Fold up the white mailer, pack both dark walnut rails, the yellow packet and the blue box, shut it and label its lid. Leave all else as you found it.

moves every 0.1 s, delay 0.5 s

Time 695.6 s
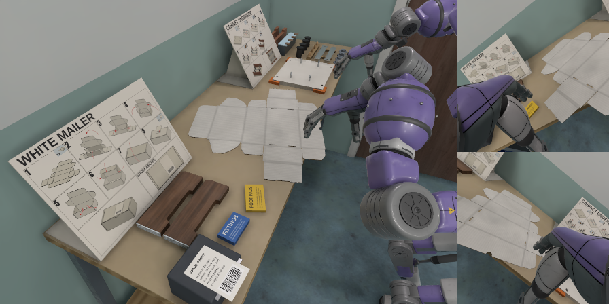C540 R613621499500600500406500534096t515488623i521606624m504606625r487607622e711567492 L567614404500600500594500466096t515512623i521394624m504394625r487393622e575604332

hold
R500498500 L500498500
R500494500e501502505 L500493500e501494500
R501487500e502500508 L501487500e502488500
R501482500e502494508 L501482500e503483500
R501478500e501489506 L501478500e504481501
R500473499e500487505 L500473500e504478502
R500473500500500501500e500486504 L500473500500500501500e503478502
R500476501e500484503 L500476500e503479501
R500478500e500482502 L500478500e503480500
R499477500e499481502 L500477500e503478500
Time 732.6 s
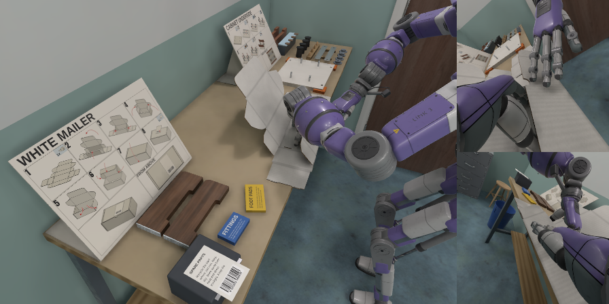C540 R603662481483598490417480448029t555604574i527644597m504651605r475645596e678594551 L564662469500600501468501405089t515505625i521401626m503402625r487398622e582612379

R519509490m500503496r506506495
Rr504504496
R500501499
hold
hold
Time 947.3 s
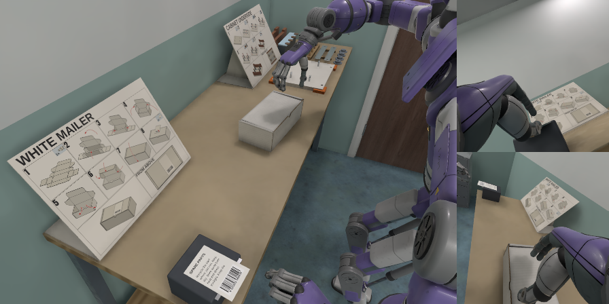C540 R554618479502599485411495455063t515508624i521585626m504586625r487586622e641572530 L522644320428538558534592482003t516466623i516440623m507456571r490460564e569579297

hold
L497500502
L492500505
L487499507
L486499508
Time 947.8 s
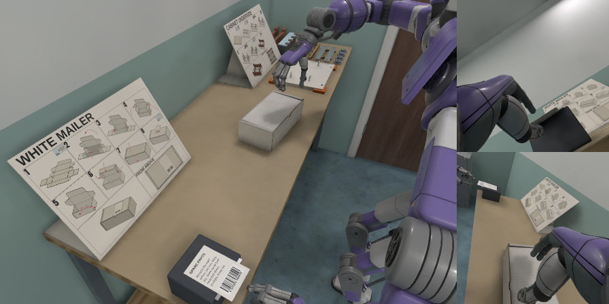C540 R554618479502599485411495455063t515508624i521585626m504586625r487586622e641572530 L515648316416524548521597488014t515474625i515433625m507456574r490460566e568592301

L486499508e493499504
L486499508
L488499507
hold
L498499501
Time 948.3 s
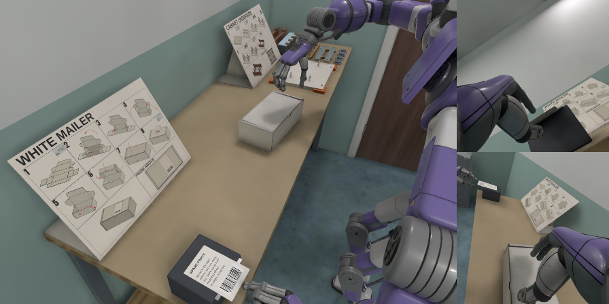C540 R554618479502599485411495455063t515508624i521585626m504586625r487586622e641572530 L512648318416524548521597488014t515474625i515433625m507456574r490460566e567591302

hold
hold
hold
Lt500497500i499502500
Lt500494500i500504500
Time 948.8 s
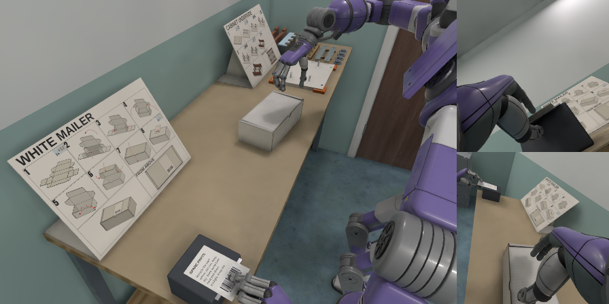C540 R554618479502599485411495455063t515508624i521585626m504586625r487586622e641571530 L506648321416524548521597488014t515474625i515433625m507456574r490460566e565591303

Lt500494500i500505500
Lt500495500i500505500
Lt500495500i500505500
Lt500495500i500505500
Lt500495500i501505500
Lt500495500i501505500
Lt500495500i500501500
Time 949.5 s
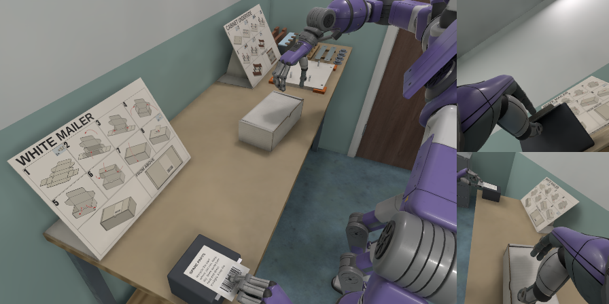C540 R554618479502599485411495455063t515508624i521585626m504586625r487586622e641571530 L506648321416524548521597488008t515469625i515436625m507457574r490460566e565591303

Lt500495500
Lt500497499i500505499
Lt501494497i502510497m500500498r500500498
Lt501491496i502514495m500500497r500500497
L500501500m500500497
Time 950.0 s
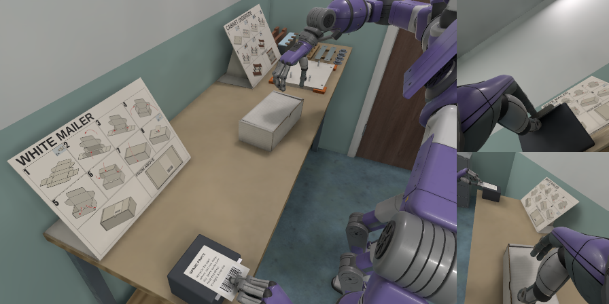C540 R554618479502599485411495455063t515508624i521585626m504586625r487586622e641571530 L506648321416524548521597488000t515462625i516442626m507457574r490460566e565591303

Lt501491497i502513496m500500497r500500497
Lm500500497r500500497
Lm500500497
Li502513495m500500497r500500497
Lm500500497
Lm500500497r500499497
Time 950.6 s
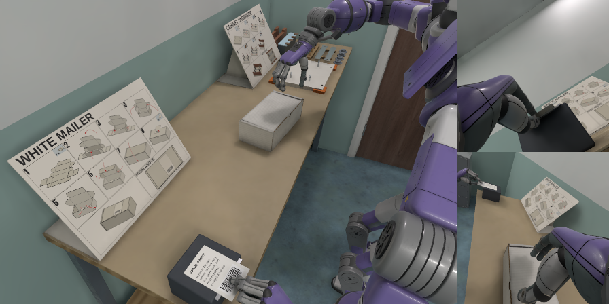C540 R554618479502599485411495455063t515508624i521585626m504586625r487586622e641571530 L506647321416524548521597488000t515457623i516445626m507456572r490460563e565591303

Lm500500497
Lm500500497r500499498
hold
R500500502t500503500i500498500m500498500r500498500 L500501500m500499498r500499499
R501502519500499499500t500509500i500493500m500492500r500492500 L502494499499500498500
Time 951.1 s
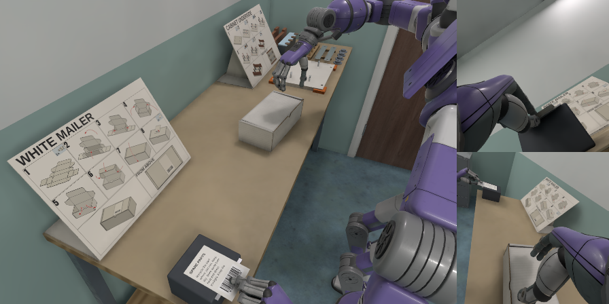C540 R554618479502599485411495455063t515508624i521585626m504586625r487586622e641571530 L506647321416524548521597488000t515457623i516445626m507456567r490460560e565591303

R501504538500498498500t500512500i500488500m500488500r500488500 L505484497498500497500
R502506551500497498500t500503500i500499500m500499500r500495500 L508475496497500496500
R503506552500496498500t501513498i500493499m500497499r500496500 L509470495497500495500
R503506553500496498500t500501500i500496500m500496500r500497500 L507465496497500494500
R502506553500497498500t500503500m500495500 L505462497497501494500t501490496i502510497r500499499
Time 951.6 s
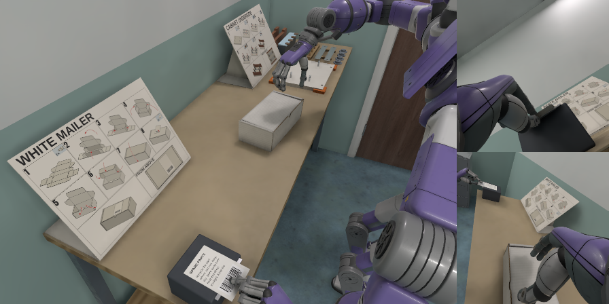C540 R554618479502599485411495455062t515508624i521585626m504586625r487586622e641571530 L506647321416524548521597488000t515457623i516445626m507456563r490458556e565591303

R502507553501497498500m500496500 L505459499496501494500
R503506550501497498500t500511499i500494499 L504459503497500495500
R502505533t499500500i501500500e492499500 L505471521499500496500
R500502513500499499500i500501500 L506487541
L506496552501501499500
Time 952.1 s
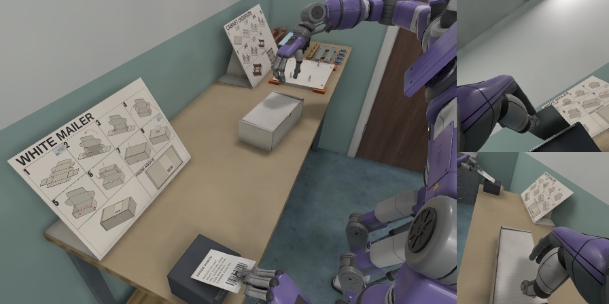C540 R555620500506599485413497451041t516521624i521576625m504578625r487576622e645572530 L508637320417531547527595485000t515458624i516447625m507455562r490458556e569574296

L506498554501501499500
L507498555501501499500
L507498555501501499500
L506498554502500499500
L506498554502500498500
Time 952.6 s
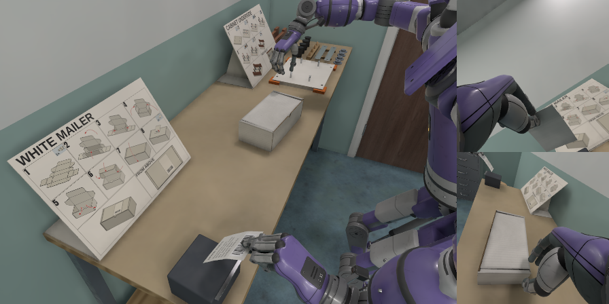C540 R556623522509598485415500447034t515523624i521572625m504573625r487573622e642573530 L511620328421541545536591481000t516458624i517447626m507455562r490457555e576554292

Rt501500500 L507498555
L507498556501501499500
L507498556501501499500
L506497555501500498500
L507497554501500498500e477538522
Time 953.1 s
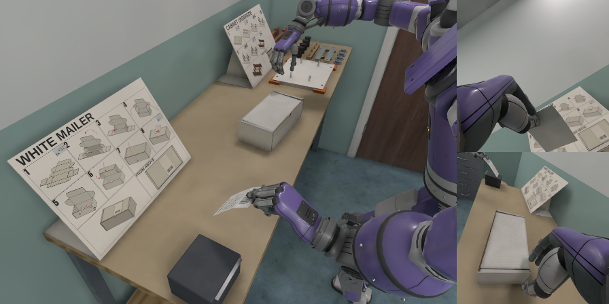C540 R556623522509598485415500447037t514521624i521573625m504573625r487573622e642572530 L514619353421542546538591482000t516458624i517447626m507455562r490457555e573559293

L507498554
L507498555501501499500
L507498555502500499500
L507497555502500499500
L506497556501500499500
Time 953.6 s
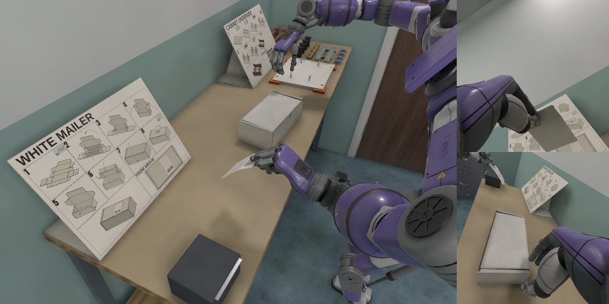C540 R556623522509598485415500447037t515521624i521573625m504573625r487573622e642572530 L518618384422543547540590484000t516458624i517447626m507455562r490457555e565575298

L506497555501500498500e483534551
L507498555e485530554
L510499555501501499500e490528556
L514501554501501499500e495527556
L518503550500500499500e501524554
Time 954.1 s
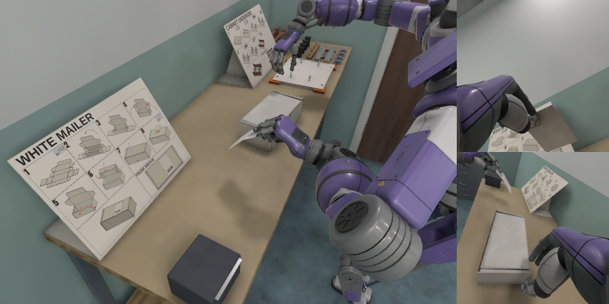C540 R556623522509598485415500447037t515521624i521573625m504573625r487573622e642573530 L521617410423543547542590487000t516458624i517447626m507455562r490457555e553597316

L522505548500500499500e506522554
L525506548499500499500e511519554
L526507549e514517554
L526506550499500499500t502489496i501509496e517513553
L526507550500501498500e519510552
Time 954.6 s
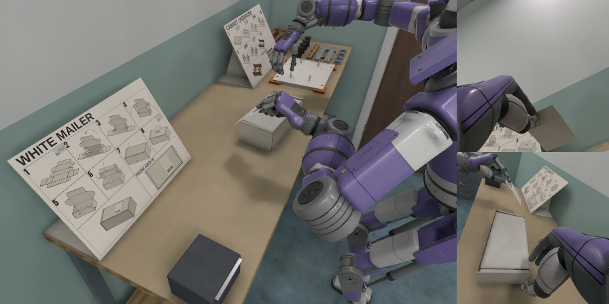C540 R556623522510598485415500447037t515521624i521573625m504573625r487573622e642573530 L526616441424544549544589488000t516458624i517447626m507455562r490457555e547613343

L525506548500501498500e520506549
L525507546e522504547
L517504531
L507502512
hold
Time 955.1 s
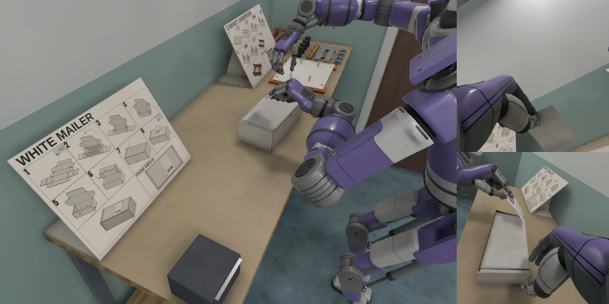C540 R556623522510598485415500447037t515521624i521573625m504573625r487573622e642573530 L538619466425545547545588487000t516458624i517447626m507455562r490457555e553622372

R500500499 L499500499
hold
hold
hold
R500500501
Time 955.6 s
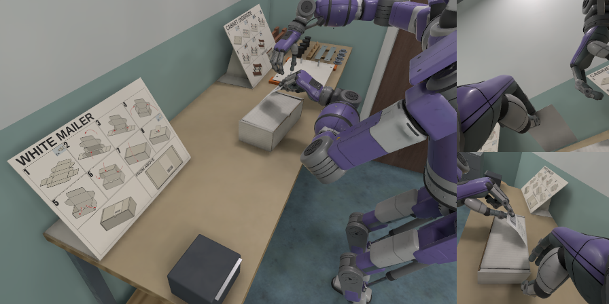C540 R556623522509598485415500447037t515521624i521573625m504573625r487573622e642573530 L548622484425547548546588487000t516457624i517447625m507455562r490457555e561624390

hold
hold
hold
L501507499
L502513499
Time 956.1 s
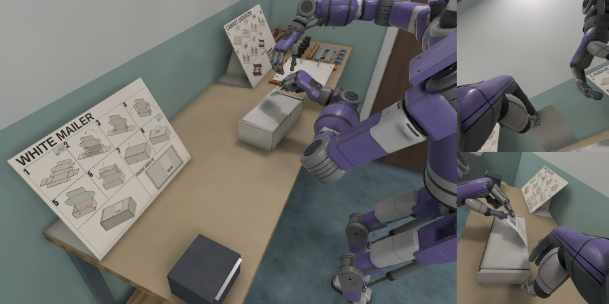C540 R556623522509598485415500447037t515521624i521573625m504573625r487573622e642573530 L547622484426547548547588487000t516457624i517447625m507455562r490457555e561624390

L503516498
L504515498
L505515497
L506515496
L506515496
L505515496
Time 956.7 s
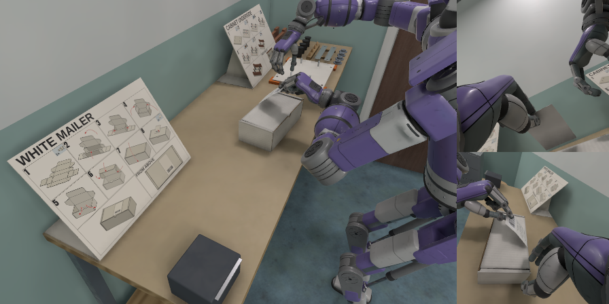C540 R556623522509598485415500447037t515521624i521573625m504573625r487573622e642573530 L548624484426547548547588487000t516457624i517447625m507455562r490457555e562625389

L505515497e503502499
L504514497
L502509499
hold
L500500500499500500500
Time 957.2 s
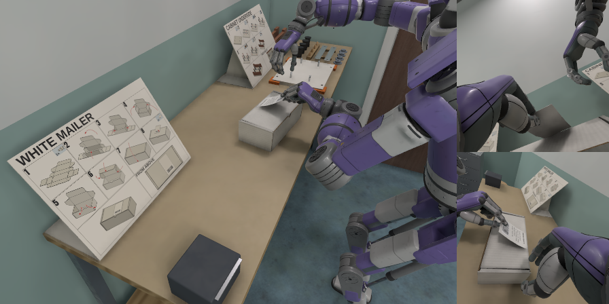C540 R556623522509598485415500447037t515521624i521573625m504573625r487573622e642573530 L550632482426547548546588487000t516457624i517447625m507455562r490457555e565628387

hold
hold
R492505488501495501500 L500500500
R484511475501490501500
R479514467502488501500
